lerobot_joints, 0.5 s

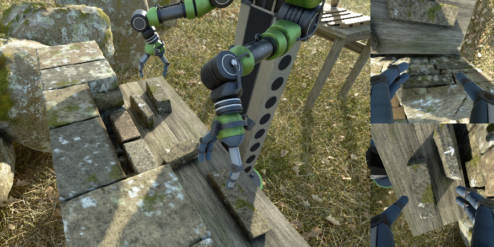R joints 24 -20 96 1 -109 -18, 261 -269 827, 17 15 -97, 97 -18 14, 94, tips 0 -56 145, 12 55 147, -12 54 147. L joints 16 -22 109 -49 -66 -91, 355 392 923, 22 17 -96, 1 98 18, 94, tips 0 56 145, 12 -54 147, -12 -55 147. Torso joints 799. Base. Camera 620 675 1389, -38 -65 -65, -88 46 5
{"right_j1.pos": 24.0, "right_j2.pos": -19.8, "right_j3.pos": 95.6, "right_j4.pos": 0.7, "right_j5.pos": -108.9, "right_j6.pos": -17.6, "right_grip.pos": 74, "right_thumb_x.pos": 0.0, "right_thumb_y.pos": -56.4, "right_thumb_z.pos": 145.1, "right_index_x.pos": 11.5, "right_index_y.pos": 54.6, "right_index_z.pos": 146.8, "right_middle_x.pos": -11.5, "right_middle_y.pos": 54.5, "right_middle_z.pos": 146.9, "left_j1.pos": 15.8, "left_j2.pos": -22.1, "left_j3.pos": 109.5, "left_j4.pos": -48.6, "left_j5.pos": -66.3, "left_j6.pos": -91.0, "left_grip.pos": 74, "left_thumb_x.pos": 0.0, "left_thumb_y.pos": 56.4, "left_thumb_z.pos": 145.1, "left_index_x.pos": 11.5, "left_index_y.pos": -54.1, "left_index_z.pos": 146.8, "left_middle_x.pos": -11.5, "left_middle_y.pos": -54.5, "left_middle_z.pos": 146.8, "t1.pos": 798.8, "forward.pos": 0.0, "left.pos": 0.0, "turn_left.pos": 0.0}

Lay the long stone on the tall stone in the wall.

{"right_j1.pos": 27.3, "right_j2.pos": -18.2, "right_j3.pos": 90.6, "right_j4.pos": -0.9, "right_j5.pos": -110.5, "right_j6.pos": -29.3, "right_grip.pos": 74, "right_thumb_x.pos": 0.0, "right_thumb_y.pos": -56.4, "right_thumb_z.pos": 145.1, "right_index_x.pos": 11.5, "right_index_y.pos": 55.0, "right_index_z.pos": 146.6, "right_middle_x.pos": -11.5, "right_middle_y.pos": 55.0, "right_middle_z.pos": 146.6, "left_j1.pos": 31.0, "left_j2.pos": -20.9, "left_j3.pos": 109.0, "left_j4.pos": -48.2, "left_j5.pos": -65.9, "left_j6.pos": -86.3, "left_grip.pos": 74, "left_thumb_x.pos": 0.0, "left_thumb_y.pos": 56.4, "left_thumb_z.pos": 145.2, "left_index_x.pos": 11.5, "left_index_y.pos": -54.4, "left_index_z.pos": 146.8, "left_middle_x.pos": -11.5, "left_middle_y.pos": -54.9, "left_middle_z.pos": 146.8, "t1.pos": 798.8, "forward.pos": 0.0, "left.pos": 0.2, "turn_left.pos": 0.0}
